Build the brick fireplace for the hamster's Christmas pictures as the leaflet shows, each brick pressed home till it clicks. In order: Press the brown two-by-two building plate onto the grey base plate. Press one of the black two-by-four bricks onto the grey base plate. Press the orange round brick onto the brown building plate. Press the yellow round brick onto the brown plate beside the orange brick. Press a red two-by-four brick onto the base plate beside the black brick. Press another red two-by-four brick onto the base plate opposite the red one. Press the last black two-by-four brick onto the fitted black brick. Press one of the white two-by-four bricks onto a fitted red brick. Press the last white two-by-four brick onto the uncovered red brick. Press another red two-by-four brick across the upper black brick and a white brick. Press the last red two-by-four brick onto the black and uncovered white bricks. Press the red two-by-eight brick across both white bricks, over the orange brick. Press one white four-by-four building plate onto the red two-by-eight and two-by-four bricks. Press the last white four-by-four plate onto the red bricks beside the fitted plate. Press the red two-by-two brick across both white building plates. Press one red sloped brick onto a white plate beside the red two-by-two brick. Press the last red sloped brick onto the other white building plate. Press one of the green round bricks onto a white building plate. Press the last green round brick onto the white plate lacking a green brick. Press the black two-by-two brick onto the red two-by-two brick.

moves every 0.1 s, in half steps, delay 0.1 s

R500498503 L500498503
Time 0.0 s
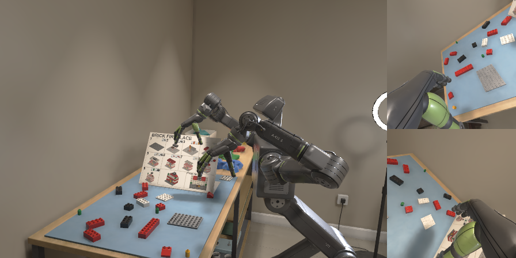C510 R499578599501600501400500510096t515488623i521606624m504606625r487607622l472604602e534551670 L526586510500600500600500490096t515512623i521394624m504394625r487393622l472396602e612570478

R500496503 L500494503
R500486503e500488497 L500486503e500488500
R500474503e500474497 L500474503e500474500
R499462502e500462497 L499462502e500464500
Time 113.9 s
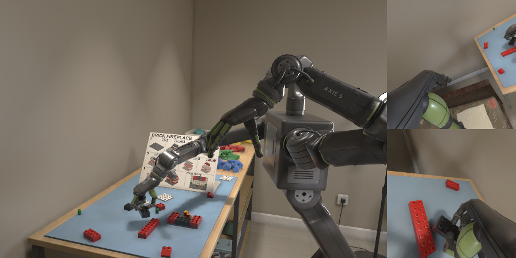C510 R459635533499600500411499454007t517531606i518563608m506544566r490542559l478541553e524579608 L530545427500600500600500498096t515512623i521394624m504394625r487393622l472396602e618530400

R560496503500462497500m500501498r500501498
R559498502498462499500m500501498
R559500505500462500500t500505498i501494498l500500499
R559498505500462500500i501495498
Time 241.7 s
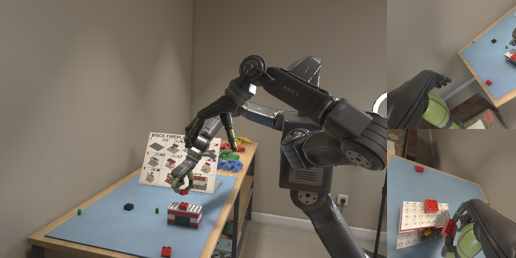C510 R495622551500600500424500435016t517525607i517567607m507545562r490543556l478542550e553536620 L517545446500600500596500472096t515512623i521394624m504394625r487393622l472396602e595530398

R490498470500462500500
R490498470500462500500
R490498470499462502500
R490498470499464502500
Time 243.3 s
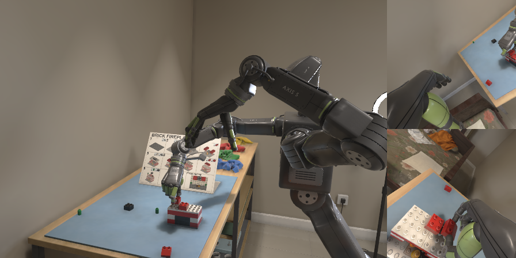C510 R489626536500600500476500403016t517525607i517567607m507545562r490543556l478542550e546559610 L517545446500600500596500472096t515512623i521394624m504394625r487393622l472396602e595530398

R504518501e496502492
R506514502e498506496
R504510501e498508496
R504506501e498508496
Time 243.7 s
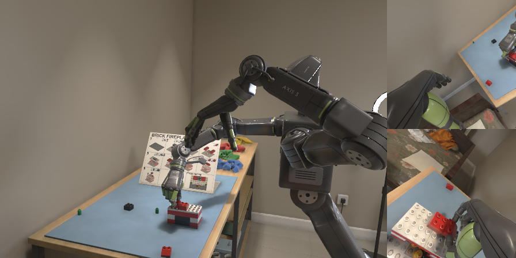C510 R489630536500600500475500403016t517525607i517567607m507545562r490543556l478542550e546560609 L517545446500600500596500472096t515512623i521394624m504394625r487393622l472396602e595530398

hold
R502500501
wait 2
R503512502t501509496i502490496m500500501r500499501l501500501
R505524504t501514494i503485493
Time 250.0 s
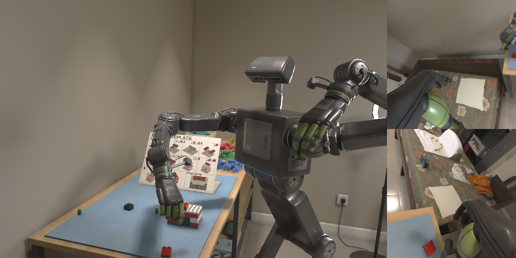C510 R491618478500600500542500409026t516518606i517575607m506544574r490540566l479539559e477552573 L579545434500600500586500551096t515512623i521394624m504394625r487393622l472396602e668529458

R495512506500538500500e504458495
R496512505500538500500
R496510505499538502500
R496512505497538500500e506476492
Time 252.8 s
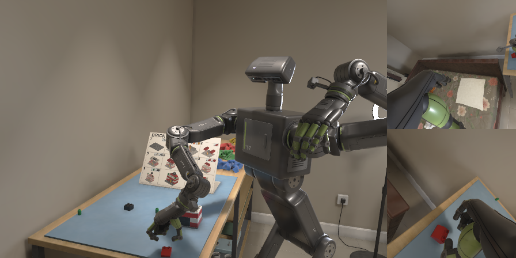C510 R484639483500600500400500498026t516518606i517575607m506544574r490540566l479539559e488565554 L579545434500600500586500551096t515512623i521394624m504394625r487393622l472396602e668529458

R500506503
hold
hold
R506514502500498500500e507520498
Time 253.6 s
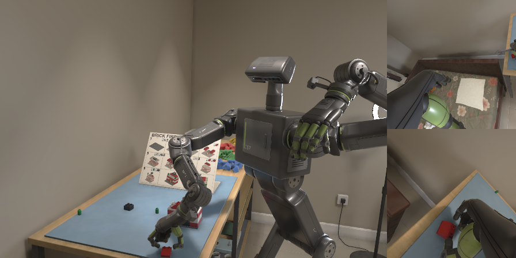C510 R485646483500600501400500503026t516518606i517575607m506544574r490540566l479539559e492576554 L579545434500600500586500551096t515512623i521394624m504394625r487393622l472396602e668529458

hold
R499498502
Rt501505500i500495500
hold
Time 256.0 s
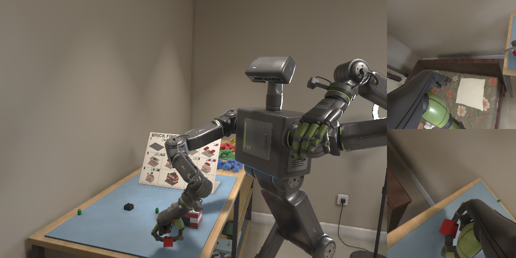C510 R487639486500600500401500485016t517525607i517567608m507545563r490542556l478541552e487577560 L579545434500600500586500551096t515512623i521394624m504394625r487393622l472396602e668529458

R516464548500464500500
R518468549500464500500
R520470550501462498500e472470559
R520472550501462498500e475466559
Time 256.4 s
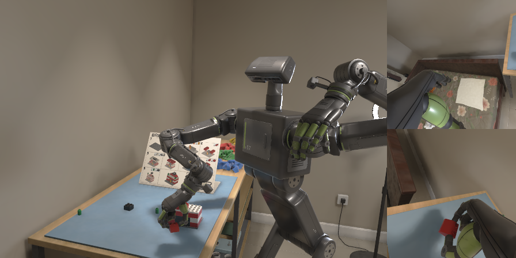C510 R490632495499600500408499462016t517525607i517567608m507545563r490543556l478542551e479571574 L579545434500600500586500551096t515512623i521394624m504394625r487393622l472396602e668529458

R518470552500462500500
R518472552500464500500
R520474553501464498500
R520476553500464497500
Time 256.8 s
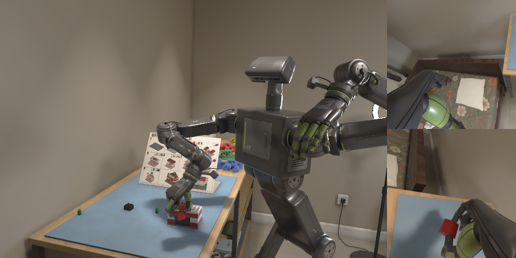C510 R495626507499600500425499434016t517525607i517567608m507545563r490543556l478542551e475565588 L579545434500600500586500551096t515512623i521394624m504394625r487393622l472396602e668529458

R520480553500462497500
R522484554500462500500
R520488556500462500500e503476572
R520494556501464498500e505476572
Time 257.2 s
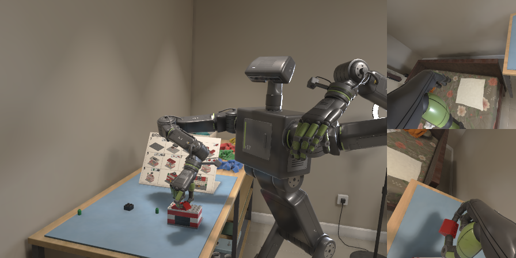C510 R499622517500600499443499418016t517525607i517567608m507545563r490543556l478542551e473560604 L579545434500600500586500551096t515512623i521394624m504394625r487393622l472396602e668529458

R520496556501466498500e509478570
R520500553501466498500e513486568
R514504538500474500500e512496550
R509508524500484500500e507496530
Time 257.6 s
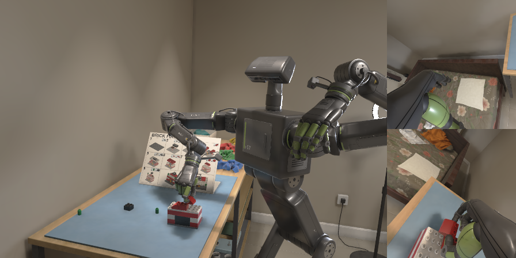C510 R503622530500600500469500405016t518525607i517567608m507545563r490543556l478542551e475556619 L579545434500600500586500551096t515512623i521394624m504394625r487393622l472396602e668529458

R505508514501492498500e505502514
Re502502504
hold
hold
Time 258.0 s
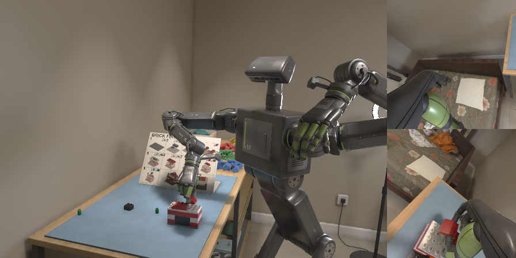C510 R504623532500600500474500403016t518525607i517567608m507545563r490543556l478542551e477556623 L579545434500600500586500551096t515512623i521394624m504394625r487393622l472396602e668529458

hold
R499498502
R497498500
R497500500
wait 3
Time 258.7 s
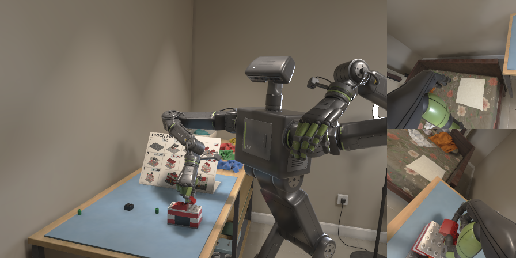C510 R504623532501600500474500403016t518525607i517567608m507545563r490543556l478542551e477556623 L579545434500600500586500551096t515512623i521394624m504394625r487393622l472396602e668529458

R503504502499498502500
R506512505499494502500
R504520505500494500500
R499522504500496500500
R498520503
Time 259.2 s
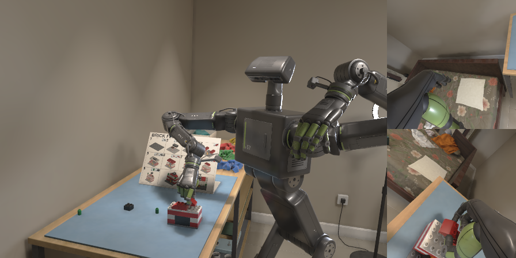C510 R505626532500600500477500403016t518525607i517567608m507545563r490543556l478542551e477558623 L579545434500600500586500551096t515512623i521394624m504394625r487393622l472396602e668529458

R496518502
R496514502
R500508503
Rt499505498m500500499
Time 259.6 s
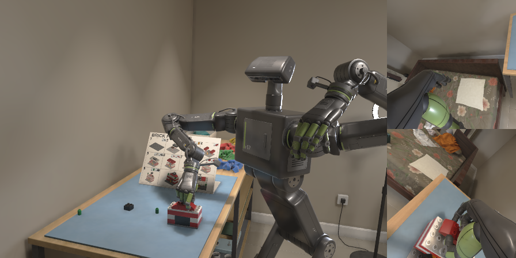C510 R504630532500600500478500402016t518525607i517567608m507545563r490543556l478542551e477560623 L579545434500600500586500551096t515512623i521394624m504394625r487393622l472396602e668529458

hold
hold
R500512503t500509496i502489495m500500501r500500501l500499501
R501522506t500515494i503484492
R501526508
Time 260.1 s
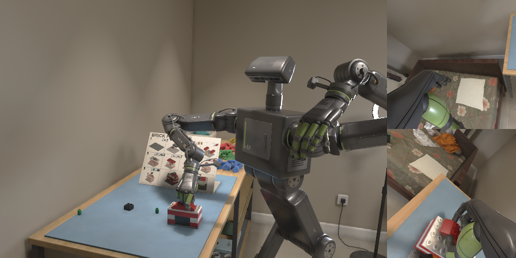C510 R504631532500600499478499402016t517525606i517567608m507545563r490543556l478542551e477561623 L579545434500600500586500551096t515512623i521394624m504394625r487393622l472396602e668529458

R501528508
Rm500500499r500500499l501500499
hold
R500520507
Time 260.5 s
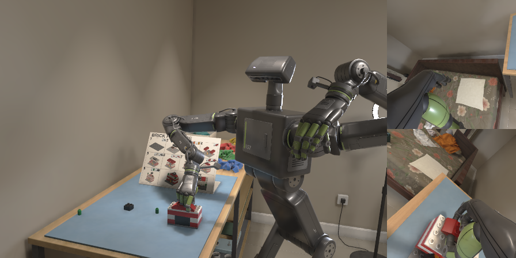C510 R504632533499600499478498402016t516526605i517568607m507545563r490543556l478541551e478563624 L579545434500600500586500551096t515512623i521394624m504394625r487393622l472396602e668529458

hold
R500518507t501511497i502487495
R498512506t501504500i501495499e498496496
R499506504t500499500i500501500e498494493
R499500502t500496501i500503500
R499496502t499495502
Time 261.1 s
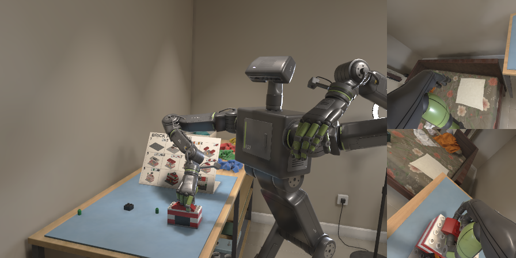C510 R504633533499600499478499402016t516526605i517569607m507545562r490543556l478541551e477561623 L579545434500600500586500551096t515512623i521394624m504394625r487393622l472396602e668529458

R499492502t499496501
R499492502t500498499
R500490500t500500499i499501500m500499505r500498504l500499501
R498484499t501500500m500499506r500499504l500498505
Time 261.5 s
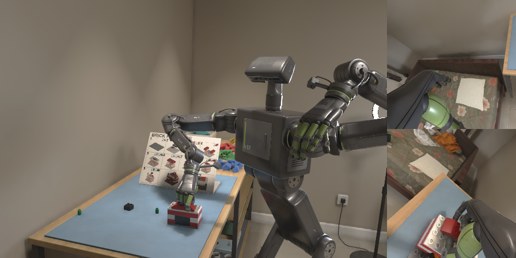C510 R504632533500600500478500402022t516521606i517572607m507545562r490543556l478541551e477561623 L579545434500600500586500551096t515512623i521394624m504394625r487393622l472396602e668529458

R496472502500498500500t500499501m500501507r500498507l500499504
R491464508500494500500i500501500m500500506l501499506
R477466520500482500500m500500505r500500504
R460474532501470498500m500499504r500500502l501499504
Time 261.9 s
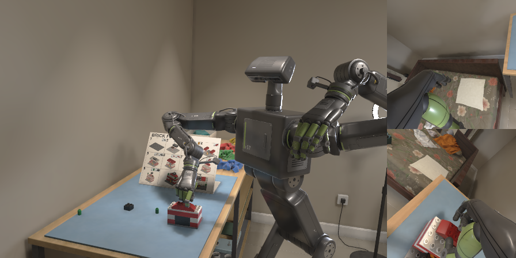C510 R504627533500600500479500402023t516521606i517573607m507544569r490541562l478540555e477557625 L579545434500600500586500551096t515512623i521394624m504394625r487393622l472396602e668529458

R450484540501466498500r500500502l500500502
R443492542500464500500t501505500i500495500r500499502
R443498542500464500500
R445498539500466500500e517498531
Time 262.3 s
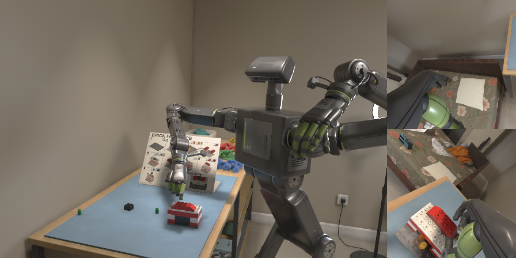C510 R493623541500600500503500400022t516521606i517572607m507543574r490540565l479539559e482547635 L579545434500600500586500551096t515512623i521394624m504394625r487393622l472396602e668529458

R447498540500464500500t500502500i500497500
R446502544501462498500
R446506542500462497500t500502500
R447516540498462499500t500500499i500498500
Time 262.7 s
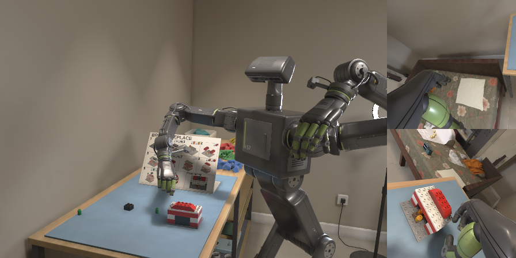C510 R480623549499600500528500404015t517526606i517567607m507543574r490540566l479539559e485548641 L579545434500600500586500551096t515512623i521394624m504394625r487393622l472396602e668529458

R453530535500462500500t501500500i500499500
R461546528500462500500t500501500i500498500
R470554520500464500500t500501501i500501500
R477558517500466500500
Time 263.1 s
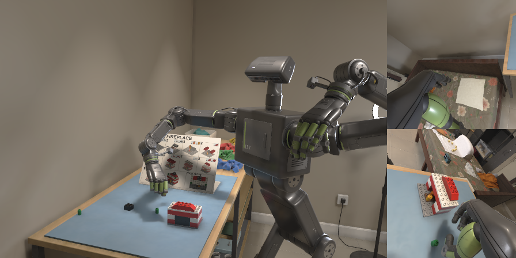C510 R470630557500600500554499416013t517527606i517566607m507543574r490540566l479539559e483554638 L579545434500600500586500551096t515512623i521394624m504394625r487393622l472396602e668529458

R486548512499474502500i500501500e486518469
R492536507499484502500 L502498501
R496520502500492503500
hold
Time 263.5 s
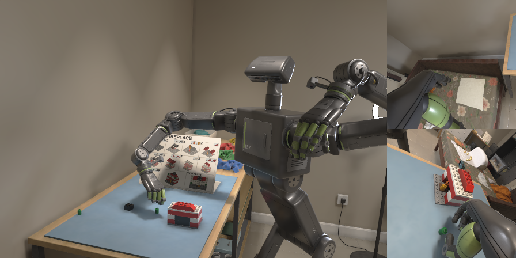C510 R466640559500600499569499428013t517527607i517567607m507543574r490540566l479539559e480558632 L579545434500600500586500551096t515512623i521394624m504394625r487393622l472396602e668529458

hold
R502498501500500500500
hold
R503512500
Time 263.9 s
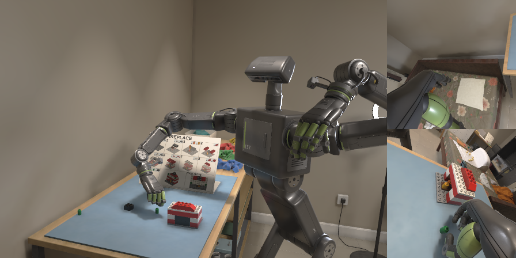C510 R466641559500600500570500429013t517527607i517567607m507543574r490540566l479539559e480559631 L579545434500600500586500551096t515512623i521394624m504394625r487393622l472396602e668529458

R507526498
R506532499
R503528500
R500516500500500500500
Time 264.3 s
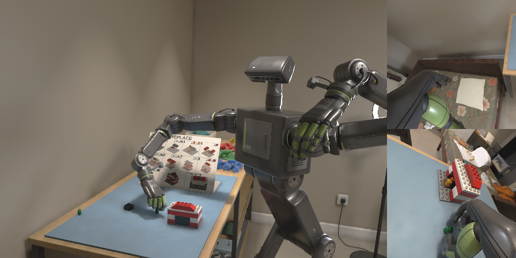C510 R467647559500600500570500429013t517527607i517567607m507543574r490540566l479539559e480561630 L579545434500600500586500551096t515512623i521394624m504394625r487393622l472396602e668529458

R500506500
hold
Rt500504500i500497500
Rt500505500i500495500
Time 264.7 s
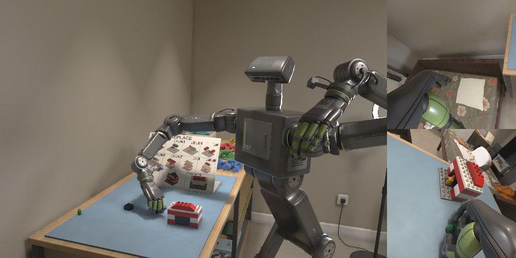C510 R467649559500600500570500429013t517527607i517567607m507543574r490540566l479539559e479563629 L579545434500600500586500551096t515512623i521394624m504394625r487393622l472396602e668529458

hold
Ri501495500
Ri500495500
Rt500501500
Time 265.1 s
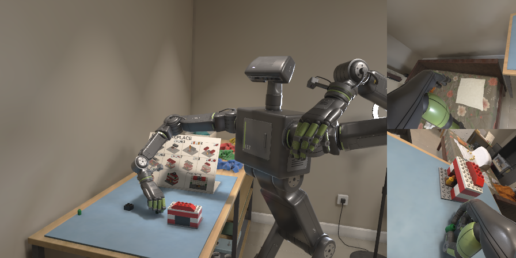C510 R467649559500600500570500429005t517532607i518561608m507543574r490540566l479539559e480562629 L579545434500600500586500551096t515512623i521394624m504394625r487393622l472396602e668529458

Rt501499499i500499499
Rt501503498i501498498m500500498r500501498l500500498
Rt501506497i501495497m500500497r500500497
Rm500500497l501500497
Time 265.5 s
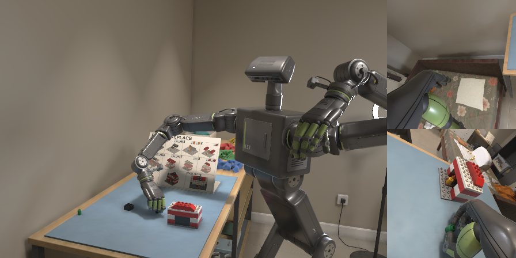C510 R467649559500600500570500429004t518532606i518559607m507544573r490540565l479539558e480562629 L579545434500600500586500551096t515512623i521394624m504394625r487393622l472396602e668529458

Rt500506498i501493498m500500497r500500497
Rm500500497r500500497l501501497
Rt500506497m500500497
Rt501507497i501493497m500500497r500500497l500500498
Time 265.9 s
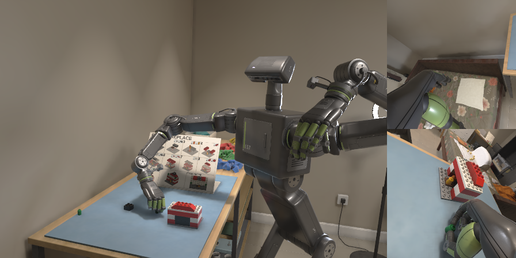C510 R467649559500600500570500428003t517533606i518559608m507544569r491540561l479540555e480562629 L579545434500600500586500551096t515512623i521394624m504394625r487393622l472396602e668529458

Rm500500497l500500498
R502498501m500500497r500500497l500500498
hold
R502498501m500501497r499501498l500501499
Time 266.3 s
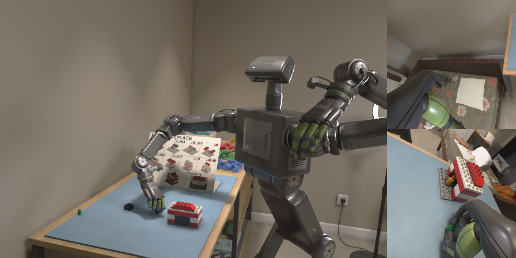C510 R467649559500600500570500429003t518533606i518559608m507544565r491540558l479540553e480562629 L579545434500600500586500551096t515512623i521394624m504394625r487393622l472396602e668529458

hold
R502498501
Rr500502499l500501499
R502492501
R502474501
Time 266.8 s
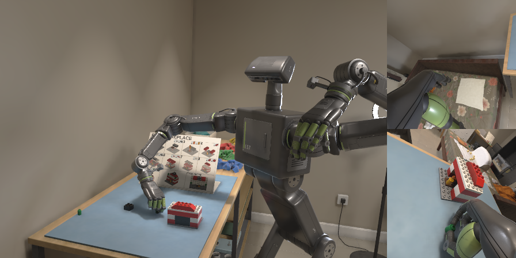C510 R467648559500600500570500429004t518533606i518559608m507545563r490541557l478541552e480562629 L579545434500600500586500551096t515512623i521394624m504394625r487393622l472396602e668529458

R500450500
R502424501e504464518
R506408499e506452522
R519406495
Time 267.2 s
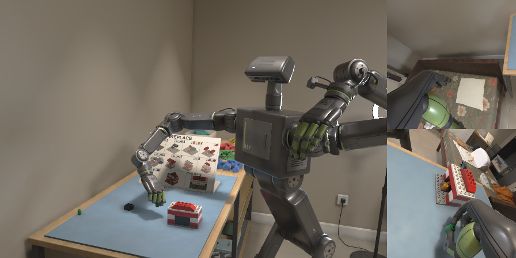C510 R467638559500600500570500428004t518533606i518559608m507545563r490542556l478542551e480558632 L579545434500600500586500551096t515512623i521394624m504394625r487393622l472396602e668529458

R541420486
R568452474
R589480462500498500500
R596494460
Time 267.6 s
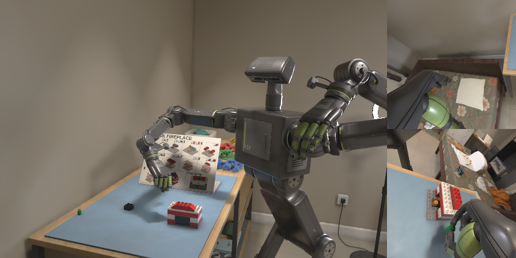C510 R476622555500600500570500429004t518533606i518559608m507545563r490542556l478542551e482551636 L579545434500600500586500551096t515512623i521394624m504394625r487393622l472396602e668529458

R598498461e490490477
R598500461e486484469
R595502462e484490465
R591510464e481496455
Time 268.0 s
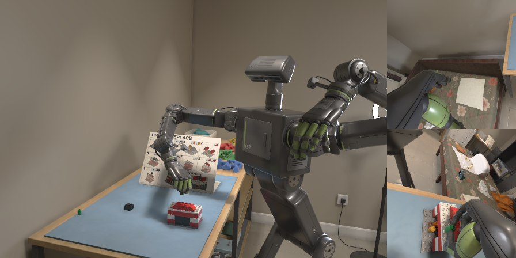C510 R497622546500600500571500429004t518533606i518559608m507545563r490542556l478542551e480548632 L579545434500600500586500551096t515512623i521394624m504394625r487393622l472396602e668529458

R577516471
R546524482500500500500
R522528494
R506516499
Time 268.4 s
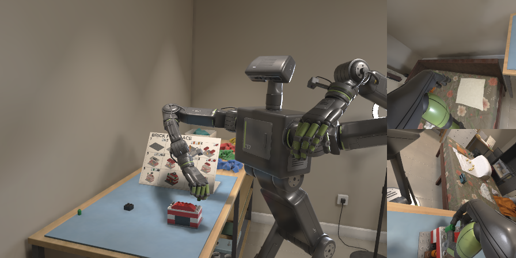C510 R513625540500600500571500429004t518533606i518559608m507545563r490542556l478542551e476549622 L579545434500600500586500551096t515512623i521394624m504394625r487393622l472396602e668529458

hold
hold
hold
R500498503
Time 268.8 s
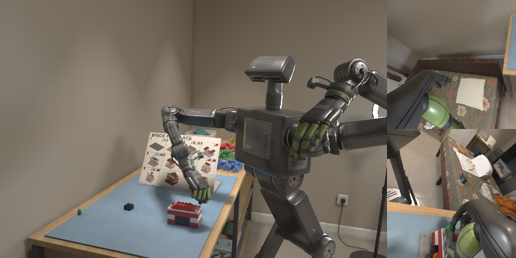C510 R514628540500600500571500429004t518533606i518559608m507545563r490542556l478542551e476550621 L579545434500600500586500551096t515512623i521394624m504394625r487393622l472396602e668529458

Rt500506497i502493495
R499504502497500498500
R496510502492500497500
R496510502
